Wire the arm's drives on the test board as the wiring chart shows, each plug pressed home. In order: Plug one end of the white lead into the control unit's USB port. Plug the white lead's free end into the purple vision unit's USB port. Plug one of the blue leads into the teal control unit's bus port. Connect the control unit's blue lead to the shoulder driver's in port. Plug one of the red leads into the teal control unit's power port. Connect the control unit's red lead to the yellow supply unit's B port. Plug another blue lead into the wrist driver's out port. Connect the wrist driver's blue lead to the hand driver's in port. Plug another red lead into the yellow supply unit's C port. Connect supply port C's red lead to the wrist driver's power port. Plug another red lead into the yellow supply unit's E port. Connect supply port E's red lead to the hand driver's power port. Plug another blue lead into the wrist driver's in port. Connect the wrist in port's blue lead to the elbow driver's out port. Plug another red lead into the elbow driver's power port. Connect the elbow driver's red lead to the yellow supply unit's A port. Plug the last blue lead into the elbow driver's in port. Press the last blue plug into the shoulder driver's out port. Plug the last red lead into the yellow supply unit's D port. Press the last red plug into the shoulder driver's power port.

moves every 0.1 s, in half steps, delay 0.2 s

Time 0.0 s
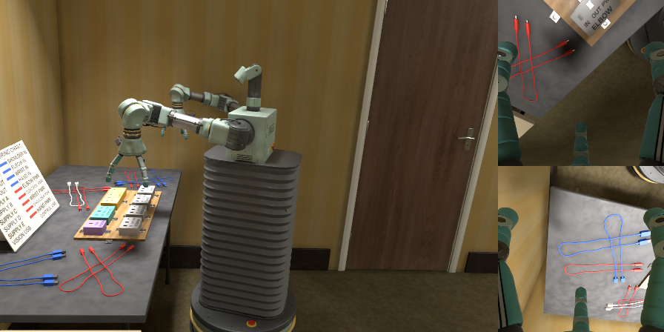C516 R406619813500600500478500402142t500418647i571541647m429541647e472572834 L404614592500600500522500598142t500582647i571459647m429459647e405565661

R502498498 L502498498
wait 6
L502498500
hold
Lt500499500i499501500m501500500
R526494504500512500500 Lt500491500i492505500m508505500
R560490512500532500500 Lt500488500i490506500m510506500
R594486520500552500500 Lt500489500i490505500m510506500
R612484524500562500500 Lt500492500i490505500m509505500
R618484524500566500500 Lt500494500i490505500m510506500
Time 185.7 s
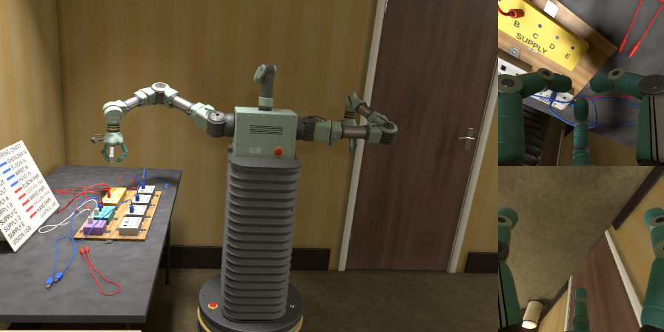C516 R638609769500600500491500600142t500418647i571541647m429541647e670580713 L352634702500600500406500535024t500520633i518490633m482490633e395555752

hold
hold
hold
hold
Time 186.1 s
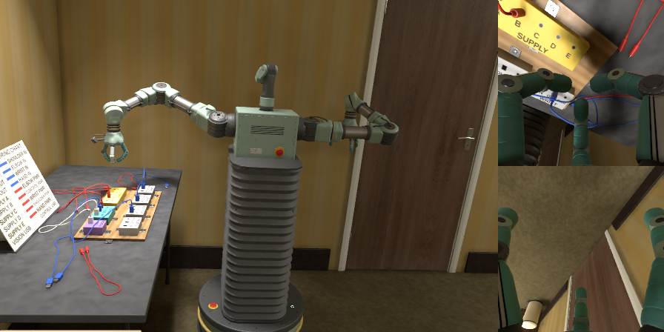C516 R638609770500600500491500600142t500418647i571541647m429541647e670579714 L352634702500600500406500535024t500520633i518490633m482490633e396555752

hold
hold
hold
L502498512498530496500
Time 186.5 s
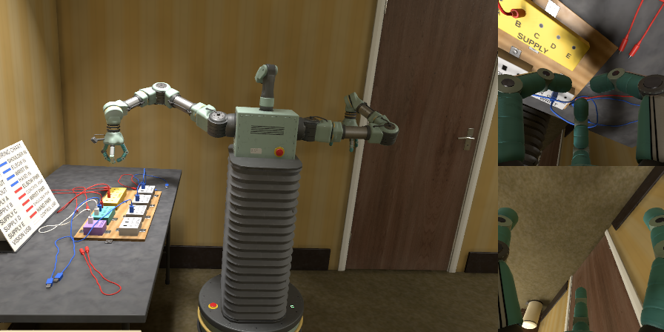C516 R639609769500600500491500600142t500418647i571541647m429541647e670580714 L352634702500600500406500535024t500520633i518490633m482490633e396555752

L504498526496562490500
L506498536496582486500
L506498538498586486500
L508498538500586484500
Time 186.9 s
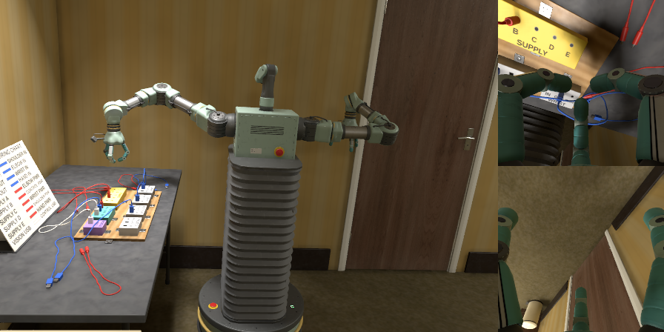C516 R638609770500600500491500600142t500418647i571541647m429541647e670580714 L352634705503600498417504556024t500520633i518490633m482490633e396556754

L508498536502586484500
L506500536504586482500
L506502536504584482500
L506502538506584480500
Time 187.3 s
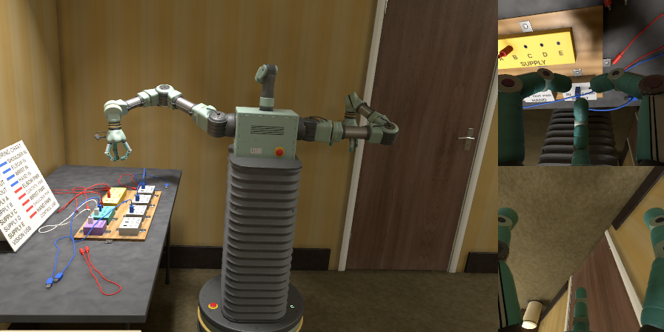C516 R638610770500600500491500600142t500418647i571541647m429541647e670580714 L354634712511599494459510591024t500520633i518490633m482490633e399558759

L506504538508584480500
L506508536510584478500
L506512534512584478500
L506516532514582476500
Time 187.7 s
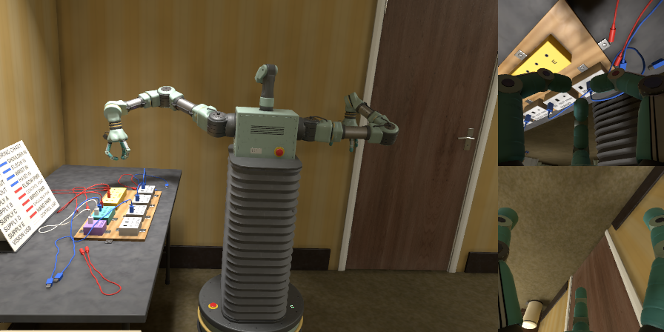C516 R638610770500600500491500600142t500418647i571541647m429541647e670580714 L355635719519598489514508599024t500520633i518490633m482490633e401560762

L506520530514582476500
L504524526516582476500
L504528522518582474500e494518498
L502532518520580474500
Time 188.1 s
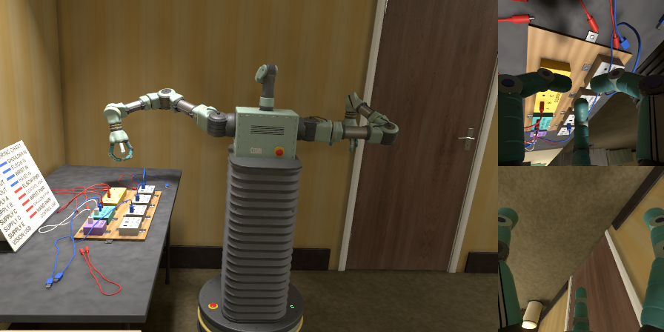C516 R638609770500600500491500600142t500418647i571541647m429541647e670580714 L356638725527595484562495578024t500520633i518490633m482490633e401563763

L502534514522580472500
L502534510524578472500
L502536508524578470500
L500536504526578470500
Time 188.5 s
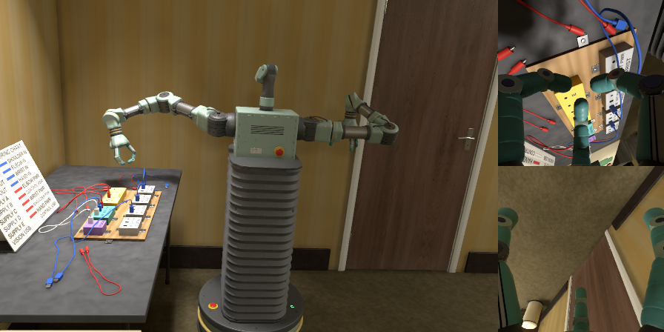C516 R638610770500600500491500600142t500418647i571541647m429541647e670579714 L357644729534592480590474535024t500520633i518490633m482490633e400568763

L500538502528576470500
L500538500530574470500
L500540500528568470500
L500546498518546480500e486534480
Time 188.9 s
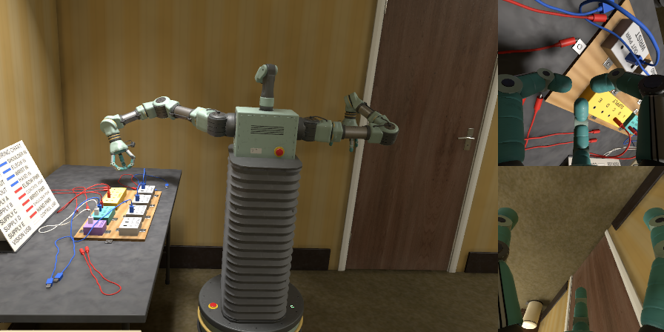C516 R638610770500600500491500600142t500418647i571541647m429541647e670579714 L357652730541588476588455484024t500520633i518490633m482490633e397574760

L500550498508522490500
L500536498
L502516498
hold
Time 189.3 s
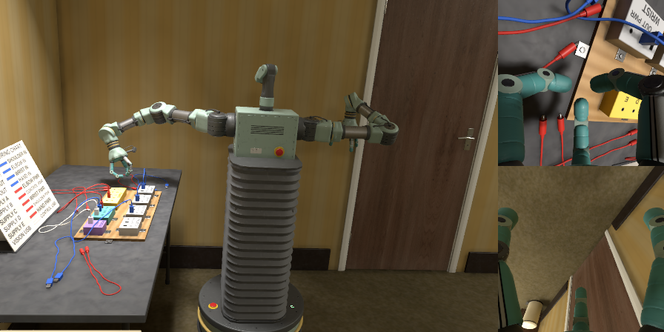C516 R638609770500600500491500600142t500418647i571541647m429541647e670579714 L357660730545585474574448457024t500520633i518490633m482490633e394581756

hold
hold
L516516508502500502500
L530536516502502502500
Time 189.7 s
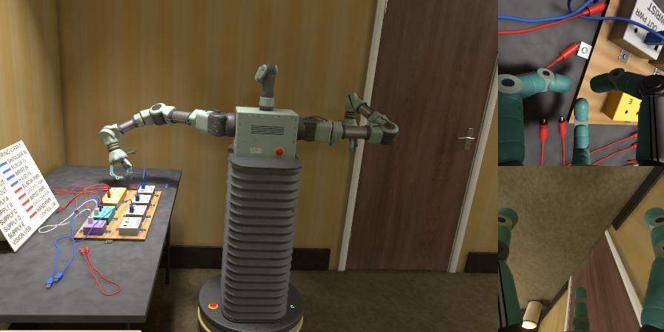C516 R638610770500600500491500600142t500418647i571541647m429541647e670579714 L357662730545585474574448458024t500520633i518490633m482490633e394582756

L536546520
L530544518
L520538510502502500500
L512534504
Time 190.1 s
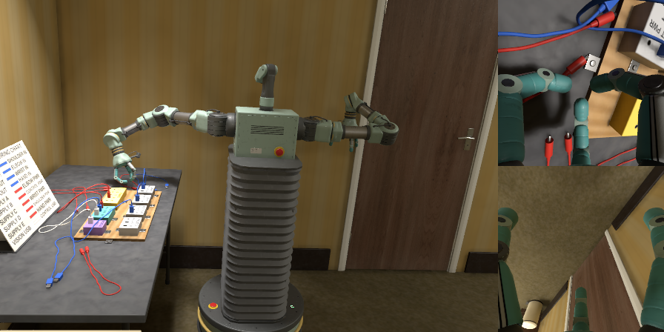C516 R638610770500600500491500600142t500418647i571541647m429541647e670579714 L362668733544586474574449457024t500520633i518490633m482490633e397585760

L506528500
L504522500
L502518500
L500512500
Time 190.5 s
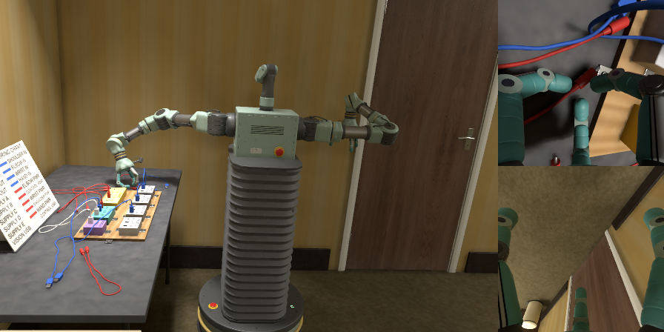C516 R638609769500600500491500600142t500418647i571541647m429541647e670579714 L364675734544586474574449455024t500520633i518490633m482490633e398589762

hold
L500504498
Lm500498501
Lt500495500i496501501m504501501
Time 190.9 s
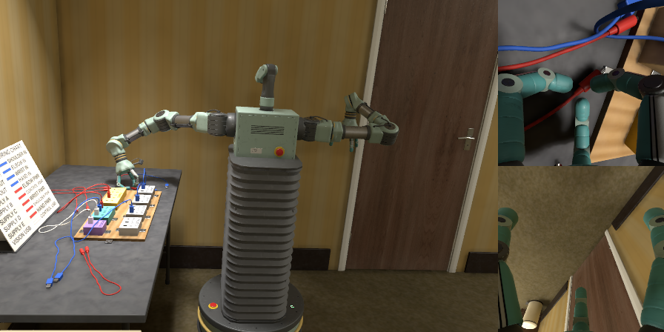C516 R639610770500600500491500600142t500418647i571541647m429541647e670579714 L364677734544586474574449455023t500520633i518491632m483492632e398591761

L502502498
Lt500500499i496501501m504501501
Lt500502500i495502500m505502500
Li495502500m505502500
Li495502500m505502500
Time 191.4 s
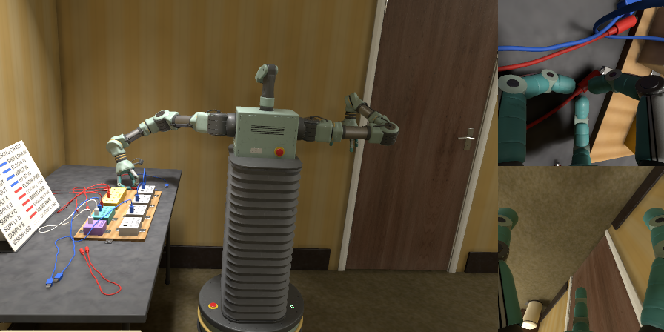C516 R639610770500600500491500600142t500418647i571541647m429541647e670579714 L364676734544586474574449456016t500517632i514493633m486493633e398591761

Li495502500m505502500
Li495502500m501499500
Lt500498500i498501498m503500498
Lt500495499i495502496m506502496
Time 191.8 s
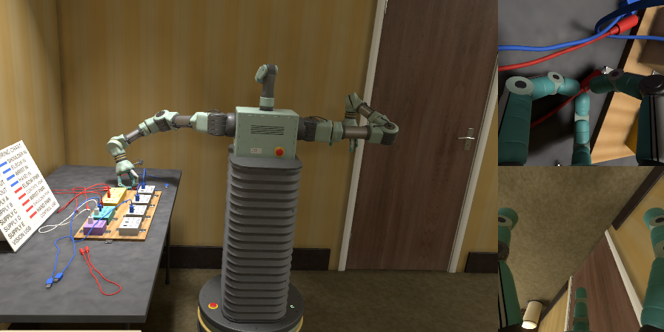C516 R638610770500600500491500600142t500418647i571541647m429541647e670579714 L364677734544586474574449456011t500519632i509495633m490496633e398591761

hold
L500498498
L500494498t500497499
L500488498
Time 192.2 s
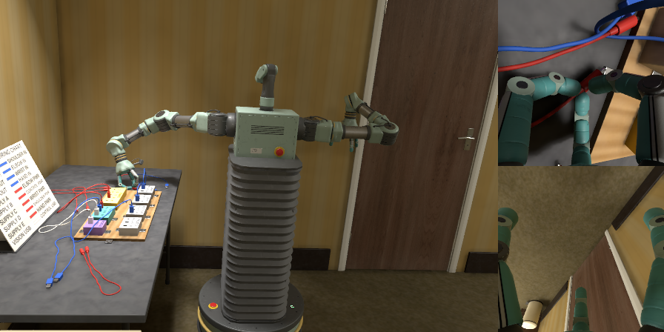C516 R639610770500600500491500600142t500418647i571541647m429541647e670579714 L364677734544586474574449456009t500517632i509496633m491496633e398591761

L500478498
L502466498t500498500i494502497m506502497
L502452498
L502440498
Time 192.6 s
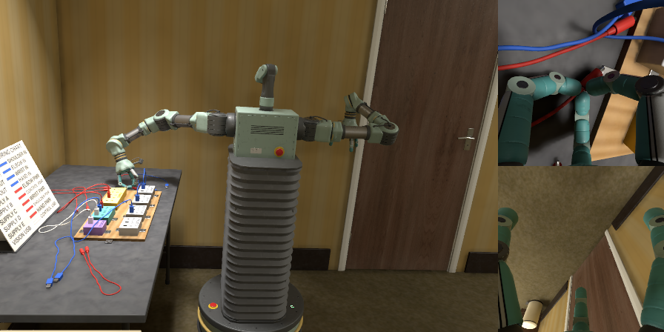C516 R638609770500600500491500600142t500418647i571541647m429541647e670579714 L364675734544586474574449455007t500515631i509496633m491496632e398590762

L500446498i495501497m505502497
L500466498e500472502
hold
hold
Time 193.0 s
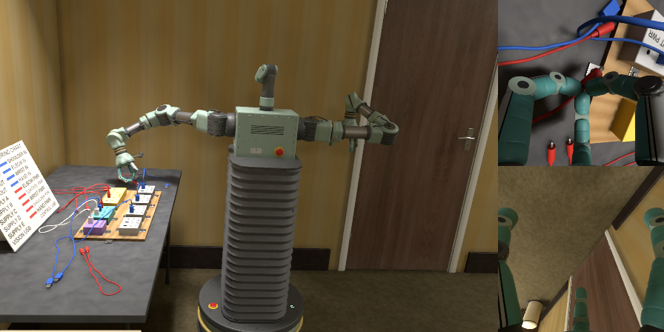C516 R638610770500600500491500600142t500418647i571541647m429541647e670579714 L364666734544586474574449455006t500514631i509497633m491497633e399583764

hold
hold
L502464498t500498499i492503495m508503495
L500428496502500502500m509503495
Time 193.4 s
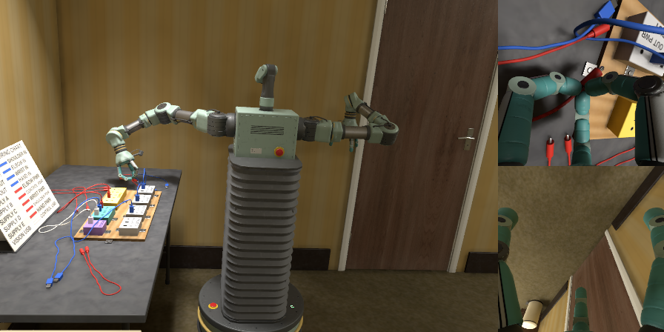C516 R638609770500600500491500600142t500418647i571541647m429541647e670580714 L364665734544586474574449456005t500514631i509497633m491497633e399582763

L500404488512504510500t500498499
L500402476522508518500i491503494
L496412454532512528500t500498500m509503494
L492428436536514532500
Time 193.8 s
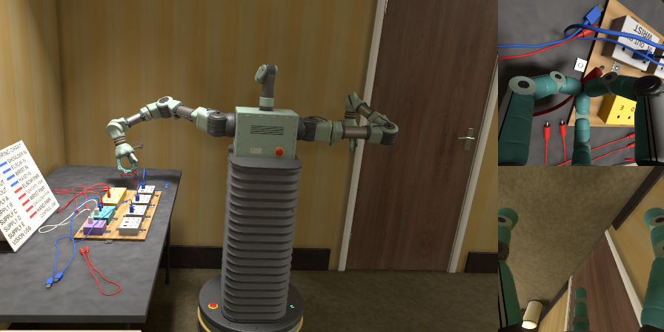C516 R638609770500600500491500600142t500418647i571541647m429541647e670580714 L364653733540589478575454452004t500513630i509497633m492497633e400574765

L486452418538516534500
L484472410538516536500i490503494e476442444
L482486404536516538500
L484494404536516538500
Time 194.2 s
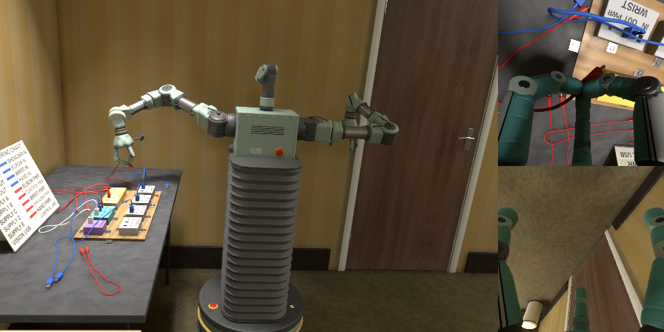C516 R639610770500600500491500600142t500418647i571541647m429541647e670580714 L361641722520598497577482438003t500510630i509498633m492498633e402559763

L484498402534518540500t500499500
L484500402532518540500m510502494
L484504402530516542500
L484510404530516542500
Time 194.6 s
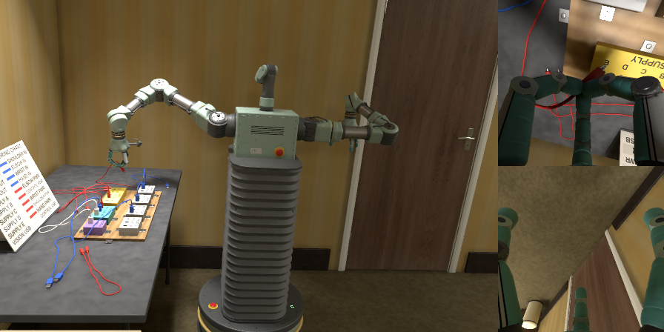C516 R638609770500600500491500600142t500418647i571541647m429541647e670580714 L357640705497598519570516430002t500510630i508498633m492498633e395551748

L486522410528516542500
L486536420526514540500
L490548446516508528500
L496552470
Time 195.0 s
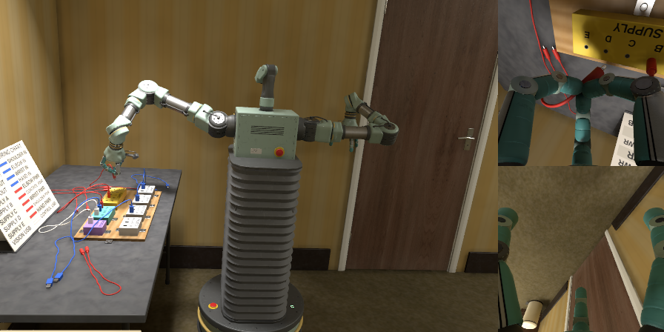C516 R638609769500600500491500600142t500418647i571541647m429541647e670580714 L353643688475589539555546430002t500510630i508498634m492498634e386552725

L498534490
L502516496500500500500
hold
L502498498
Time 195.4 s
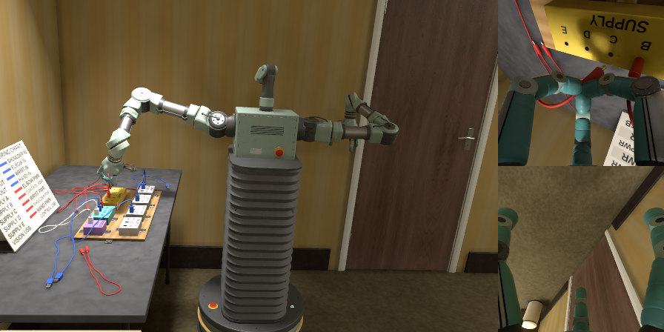C516 R638609769500600500491500600142t500418647i571541647m429541647e670580715 L352651683468584544548554431002t500510630i508498634m492498634e382560713

hold
hold
hold
L504510496504500502500
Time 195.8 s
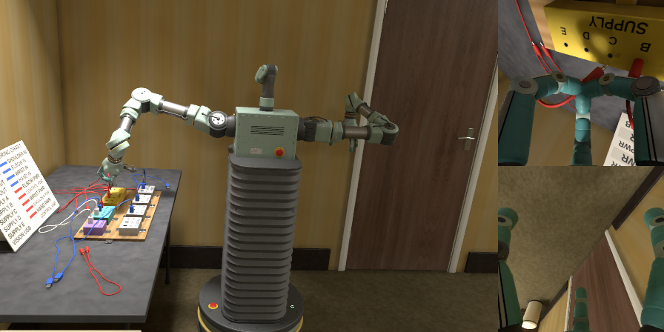C516 R638609770500600500491500600142t500418647i571541647m429541647e670580715 L352651683469584544549554431002t500510630i508498634m492498634e382560713

L508520496506500506500
L510524494506500506500
L508518494504500504500
L502512496
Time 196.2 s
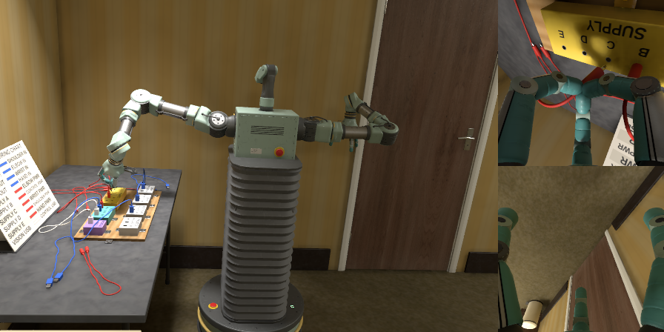C516 R638610770500600500491500600142t500418647i571541647m429541647e670580715 L353653683467582546547557433002t500510630i508498634m492498634e381562711

L496508500
L494504500
L494504500
L494504500
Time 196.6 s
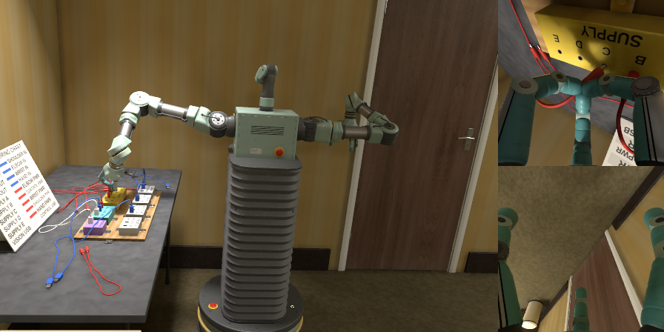C516 R638609769500600500491500600142t500418647i571541647m429541647e670580715 L353656683466582547547558433002t500510630i508498634m492498634e381564709

L494506500
L496506500
L500506500m510503494
L504502496t500499500i489503493m511503493
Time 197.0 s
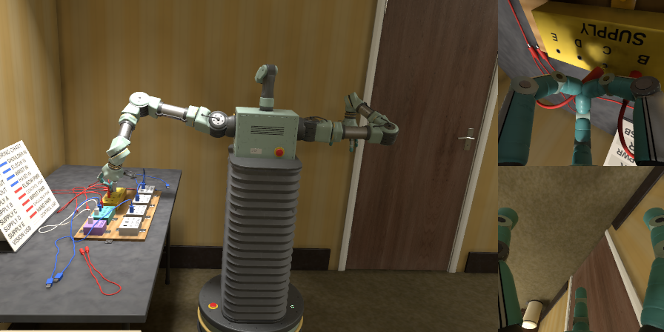C516 R638610770500600500491500600142t500418647i571541647m429541647e670580715 L352657683466582547547558433002t500510630i508498634m492498634e381565709

L506500490t500498500i488504492m512504492
L508500486t500497499i487505491m513504491
L510500486502500500500m513505491
L512502486
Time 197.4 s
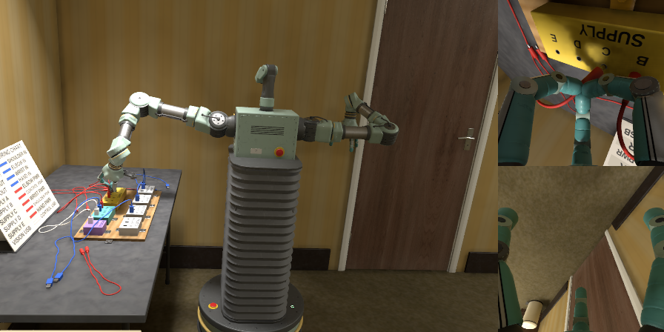C516 R639610770500600500491500600142t500418647i571541647m429541647e670580715 L352657683466582547547558433002t500510630i508498634m492498634e381565709

L512502486498500498500
L508504490488500492500
L504504494478500484500
L500504498472500478500
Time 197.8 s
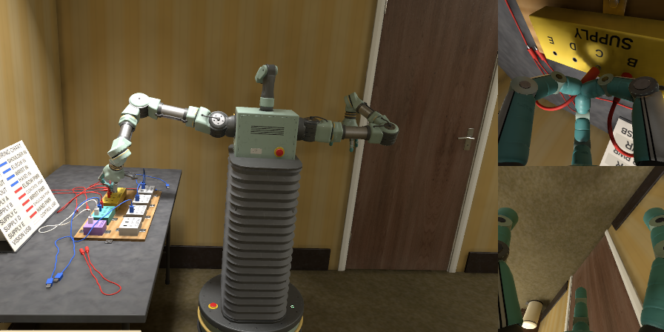C516 R639610769500600500491500600142t500418647i571541647m429541647e670580714 L354657681467582547547558433002t500509630i508498634m492498634e380566708

L500502498468500476500
L500502498468500476500
L500502498468500476500m514505491
L500502498468498476500
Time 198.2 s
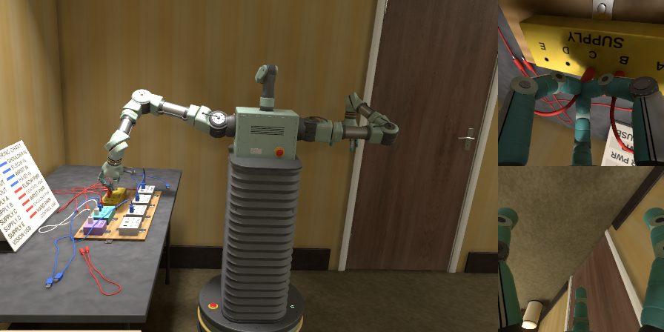C516 R639610770500600500491500600142t500418647i571541647m429541647e670580715 L354657680477592532552539424002t500509630i509498634m491498634e381563715

L498504500466500476500
L498504500466500476500
L498504500468500478500
hold
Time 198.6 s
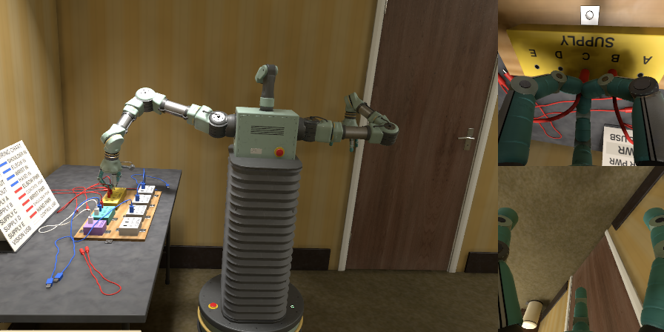C516 R639610770500600500491500600142t500418647i571541647m429541647e670580714 L354657680491599512556515419002t500509630i509498634m491498634e383561725

L502504496490500492500
hold
hold
hold
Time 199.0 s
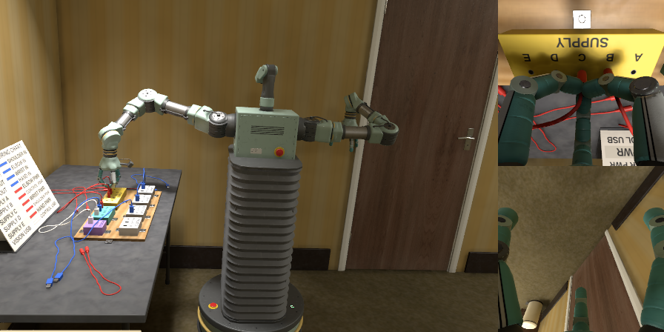C516 R639610770500600500491500600142t500418647i571541647m429541647e670580714 L354657680499600501557501418002t500510630i509499634m491499634e384563731

L502504500t500496497i485505489m515505489
Lt500493495i482507486m518507486
L502506500
L502510498i481507486
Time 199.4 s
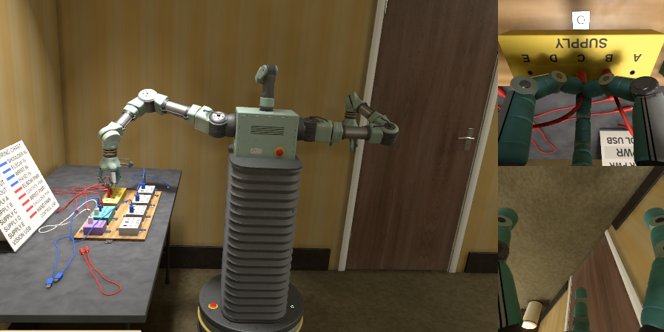C516 R639610770500600500491500600142t500418647i571541647m429541647e670580714 L354657680499600501557501418002t500510630i509499634m491499634e385563732

L502514498m519507486
L502518498
L502522498
L502522496
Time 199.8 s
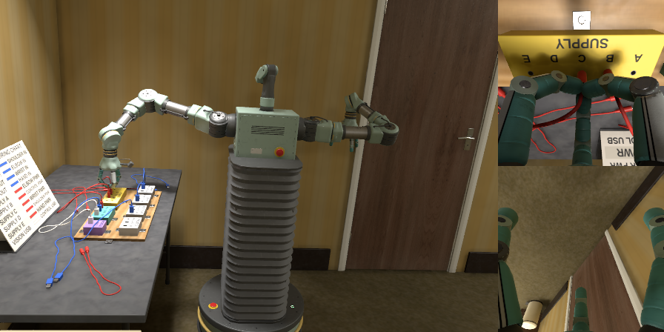C516 R639610770500600500491500600142t500418647i571541647m429541647e670580714 L354658680499600500557501418002t500510630i509499634m491499634e385563732

L502522498
L502524498
hold
hold
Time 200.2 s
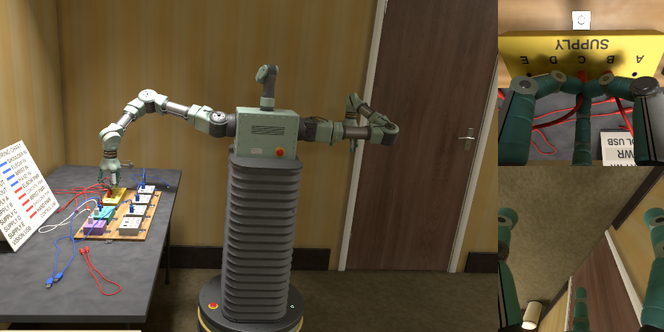C516 R639610770500600500491500600142t500418647i571541647m429541647e670580714 L354659680499600500557501418003t500510630i509498633m491498634e384564731

L502514498
L502506498t500493496i482507486m518507486
Lt500497498i488504490m512504490
L502506498t500504501i499497496m501497496
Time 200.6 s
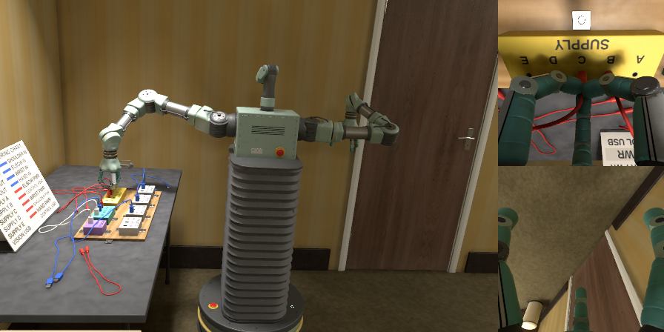C516 R639610770500600500491500600142t500418647i571541647m429541647e670580714 L354659680499600500557501418003t500510630i509498633m491499634e384564731

Lt500509503i508492499m492492499
Lt500510503i509491500m491491500
L502498498i509493502m491492501
Li504497501m496497501
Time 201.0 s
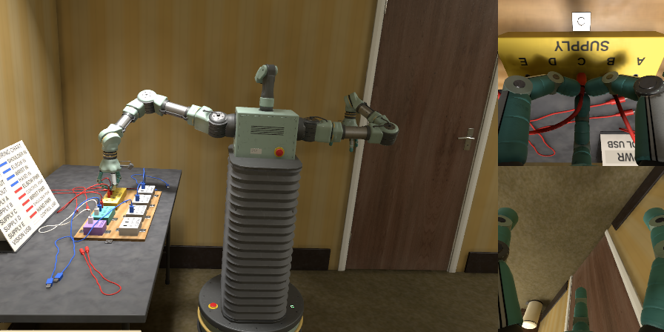C516 R638609770500600500491500600142t500418647i571541647m429541647e670580714 L354660680500600501557501418012t500516632i512494631m488494631e384564731

hold
hold
Lm501501500
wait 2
L500464498t500508500i507496500m492496500
L500430500t500514503i515492506m485491506
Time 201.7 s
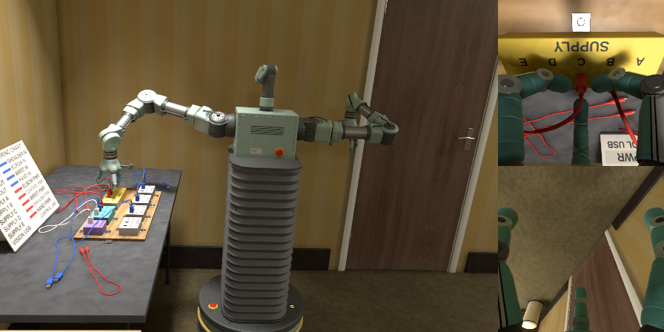C516 R638609770500600500491500600142t500418647i571541647m429541647e670580714 L354660680500600500557501418025t500520632i518490633m483490633e384564731

L498398510500512504500t500517511i520489514m479488514e522446530
L496392522500524508500t500524513i519489511m481489511e528440536
L488402548498534510500t500525509i522487507m478488507e538442554
L480424572496540512500i515491502
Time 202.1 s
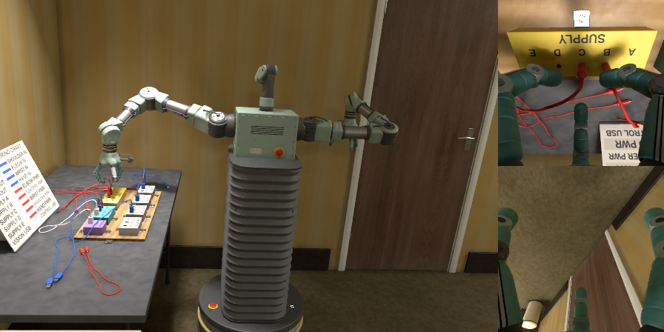C516 R638609770500600500491500600142t500418647i571541647m429541647e670580714 L354650681499600500556501417054t500534637i531482640m469482640e386559734

L472452596496542512500
L468474606494542512500m497498500
L466490612494542512500t500503500
L466498612494544512500
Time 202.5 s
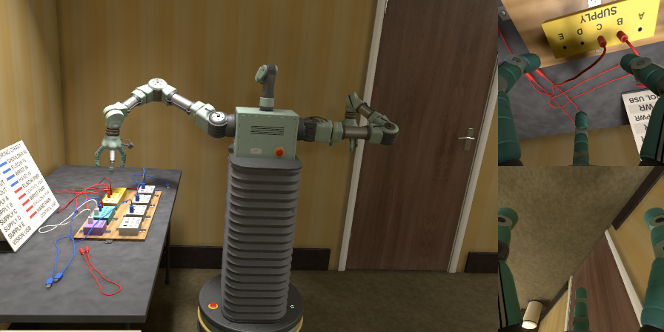C516 R639610770500600500491500600142t500418647i571541647m429541647e670580714 L351635693491600500534503406102t500558647i551470647m448471647e394550745

L466500612494544512500
L466500612492542512500
L466500614490542512500
L466504612490542512500
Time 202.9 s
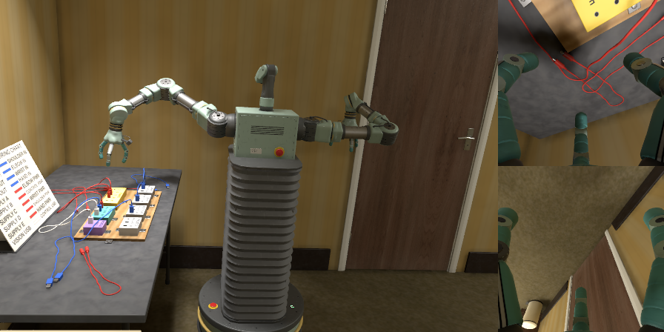C516 R638610770500600500491500600142t500418647i571541647m429541647e670580714 L344634714484599499507500400105t500561647i552470646m448470647e402551759

L468522606490542512500
L472544594490542512500e526546544
L480566570490538510500e518556536
L488578544490532510500e508560526
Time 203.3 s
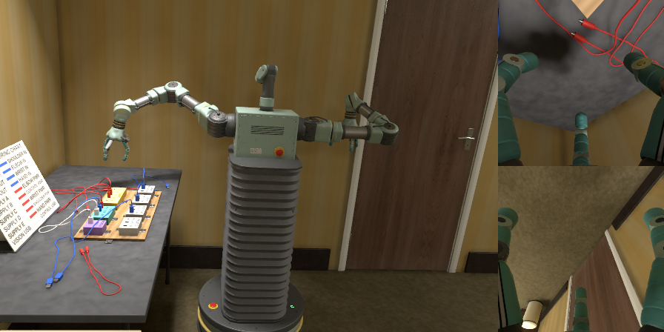C516 R639610770500600500491500600142t500418647i571541647m429541647e670580714 L338635735476597498480493402105t500561647i552470646m448470647e409556769

L494576520494520506500
L498562506
L500538500
hold
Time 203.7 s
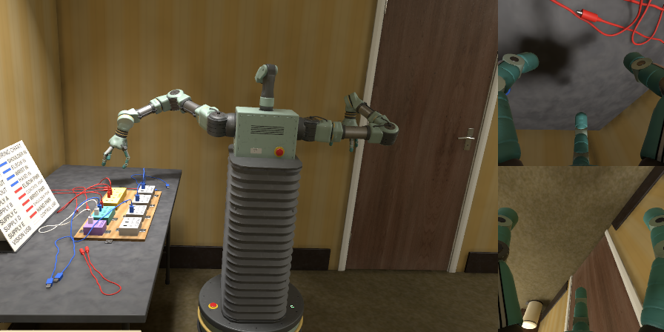C516 R638610770500600500491500600142t500418647i571541647m429541647e670579714 L335649745470595497461485409105t500561647i552470646m448470647e411566775

L500502498
hold
hold
L500468498
L500438498
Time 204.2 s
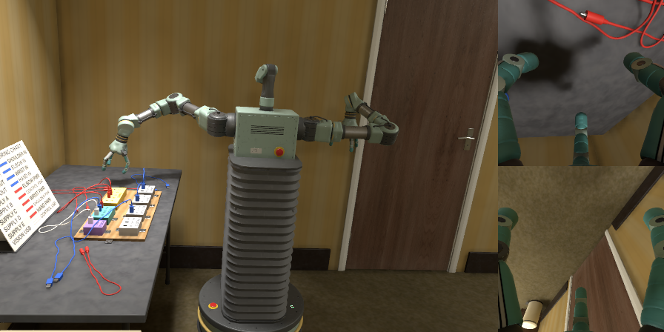C516 R639610770500600500491500600142t500418647i571541647m429541647e670579714 L335654745470595497460485409105t500561647i552470646m448470647e410570775

L500418498
L502416498
L502426498
L500438498
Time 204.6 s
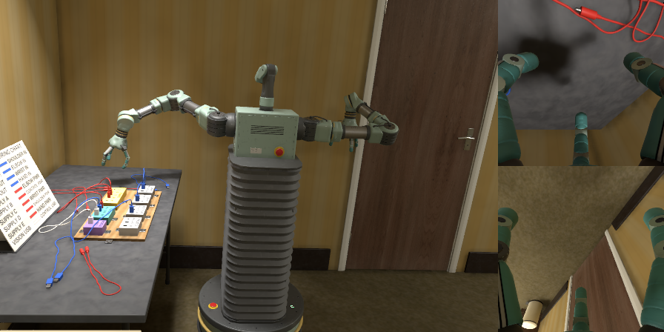C516 R638609770500600500491500600142t500418647i571541647m429541647e670579714 L335645745470595498460485409105t500561647i552470646m448470647e412564775

L500462498
hold
hold
hold
